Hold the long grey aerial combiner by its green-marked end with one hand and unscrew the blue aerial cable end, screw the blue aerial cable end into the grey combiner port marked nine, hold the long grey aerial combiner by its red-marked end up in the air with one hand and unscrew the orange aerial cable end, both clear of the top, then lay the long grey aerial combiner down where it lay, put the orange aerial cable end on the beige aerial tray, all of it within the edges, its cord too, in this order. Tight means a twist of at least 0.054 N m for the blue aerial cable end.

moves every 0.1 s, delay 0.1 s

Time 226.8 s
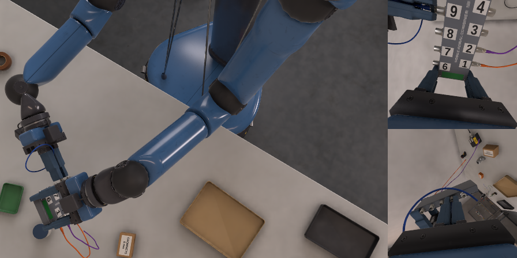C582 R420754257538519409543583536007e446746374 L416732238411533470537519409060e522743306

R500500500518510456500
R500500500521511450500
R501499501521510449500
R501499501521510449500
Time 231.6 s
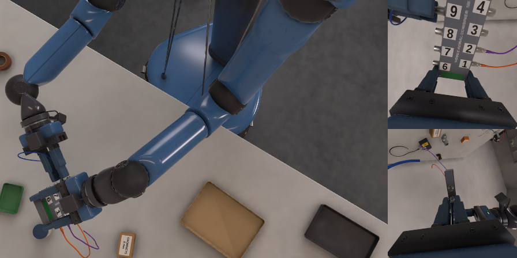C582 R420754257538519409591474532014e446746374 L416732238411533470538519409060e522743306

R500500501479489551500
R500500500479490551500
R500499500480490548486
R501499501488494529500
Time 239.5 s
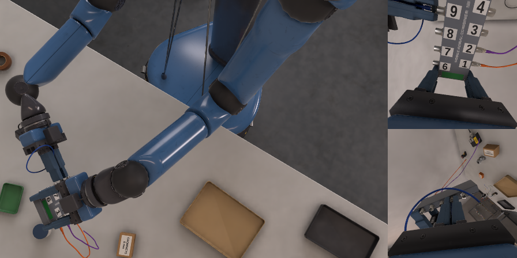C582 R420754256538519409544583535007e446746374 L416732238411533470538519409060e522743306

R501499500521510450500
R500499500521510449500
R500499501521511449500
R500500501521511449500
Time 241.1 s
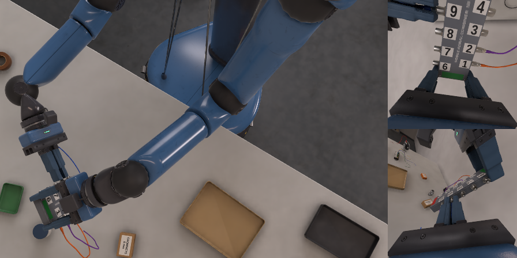C582 R420754256538519409437433460007e446746373 L416732238411533470538519409060e522743306

R500500501521511449500
R500500501520510451500
R501500501518509456500
R501500501516508462500
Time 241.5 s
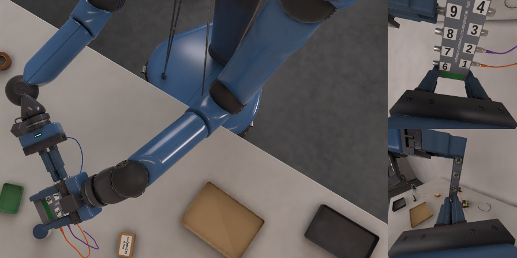C582 R420754256538519409408511464007e446746373 L416732238411533470538519409060e522743306

R501499500512506470500
R500499500509505478500
R500499501505503488500
R500500501
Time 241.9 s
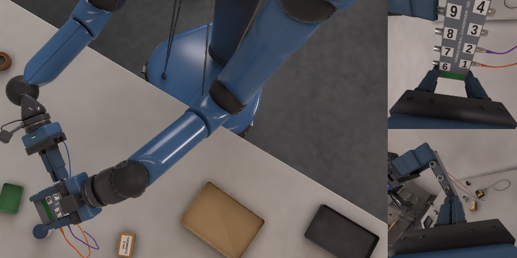C582 R420754256538519409421558479008e446746373 L416732238411533470538519409060e522743306

hold
hold
hold
hold
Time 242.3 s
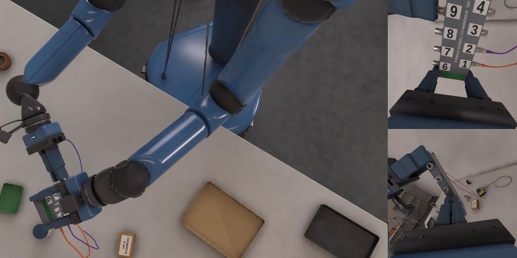C582 R420754256538518409423561480008e446746374 L416732238411533470538519409060e522743306

hold
hold
hold
hold
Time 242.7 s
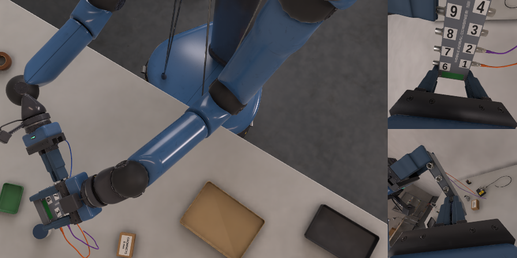C582 R420754256538519409423561480008e446746374 L416732238411533470538519409060e522743306

hold
hold
hold
R500499500501500500512
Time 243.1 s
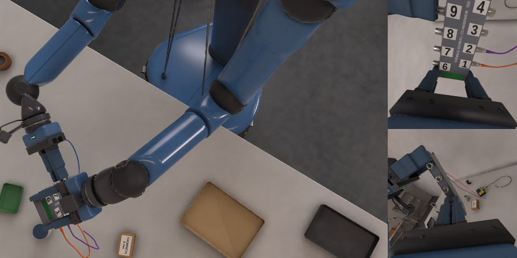C582 R420754256538519409423561480008e446746374 L416732238411533470538519409060e522743306

hold
hold
hold
R501499501
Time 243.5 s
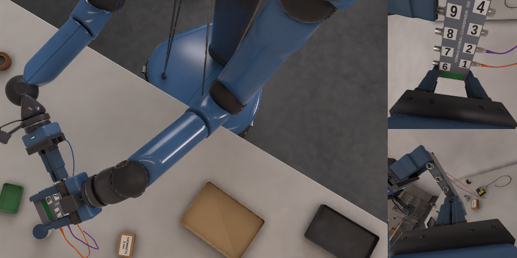C582 R420754256538519409423561481008e446746373 L416732238411533470538519409060e522743306

hold
hold
R500499502
R498499505
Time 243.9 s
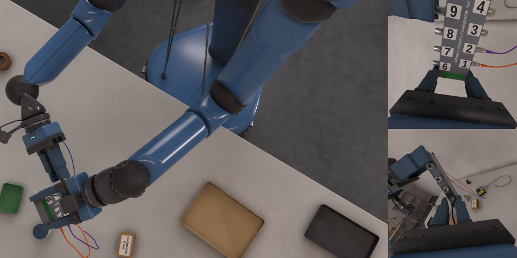C582 R420754256537519409423561481020e446746374 L416732238411533470538519409060e522743306

R496498510
R494496515
R490495522
R488494527499500502500 L501498499501499500500
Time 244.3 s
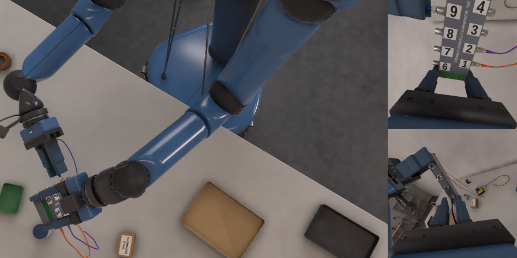C582 R418753261537519409423561481020e447747376 L416732238411533470537519409060e522743306

R487494527499500508500 L503497495503496501500
R487495523499501515540 L505496490505494503500
R487498516500501524540 L507495485508492504500
R489500509500500532540 L509493482510490505500
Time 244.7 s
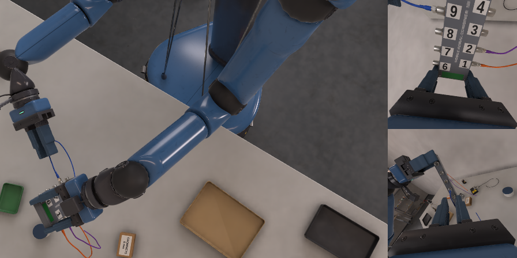C582 R412751272534523409416550481020e448748382 L417731235411532467542524412060e522743306

R490501502500499539540 L510491479510488506500
R492501497501497543540 L510489479510488507500
R495500496502495545540 L509489481509489508500
R497499497503493546527 L508489484508490507500
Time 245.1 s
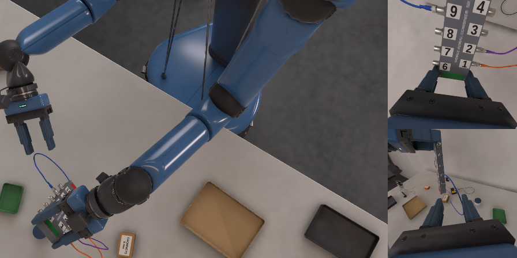C582 R408752273518538409402496479051e450749383 L421728226415530457552541425060e522743304

R500499498504491545500 L506489489507492506500
R501499498505490544500 L504489491505493506500
R503499498507489544500 L502490493504494506500
R504499499509487544500 L501490496503495506500
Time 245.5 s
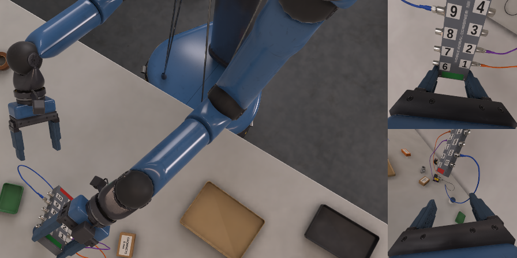C582 R407751272498549413431436465078e454750383 L424723220418527449557553437060e522742303

R505499500510486543500 L500491498503495506500
R505498500511486542500 L499492500503496505500
R506498501513486542500 L498492502502497505500
R506498502515486541500 L497493504502498505500
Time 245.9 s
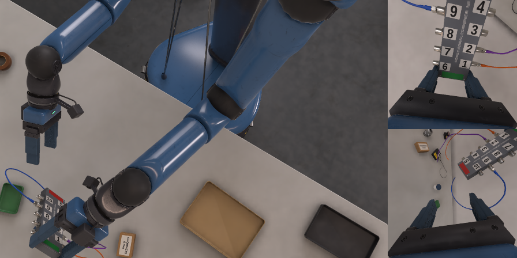C582 R409751272480555419493416445078e457750383 L423720219420522444556561444060e521742303

R506497502516486541500 L496495506503498504500
R505496503517485541500 L495496507504498504500
R504496505518486540500 L494498509504499505500
R503495506519487539500 L494500510504499505500
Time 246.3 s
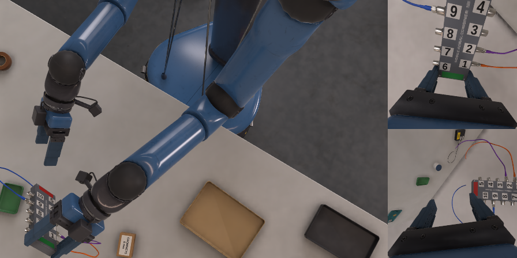C582 R411750272464555425548442434078e460751384 L422718220421520442554566448060e520742304

R502494506520488539500 L493501512506499505500
R501493506518490534500 L494502511506499504500
R501496504510495519500 L497501506
R500498501503499505500 L500499502501500501500
